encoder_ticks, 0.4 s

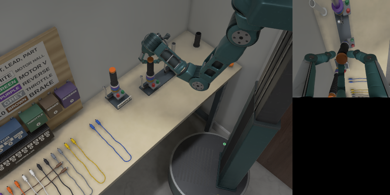R joints 8 12 116 -44 -98 -132, 443 -149 234, 6 -15 -99, -27 95 -16, 36, tips 0 -26 151, 22 13 151, -23 13 152. Torso joints 810. Base. Camera 210 829 1338, 15 -55 -82, -97 -24 -1
2143,2184,3367,1551,927,543,36,0,-26,151,22,13,151,-23,13,152,810,0,0,2048

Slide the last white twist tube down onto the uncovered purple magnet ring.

2143,2190,3376,1549,915,531,43,0,-29,152,25,14,152,-25,15,152,810,0,0,2048
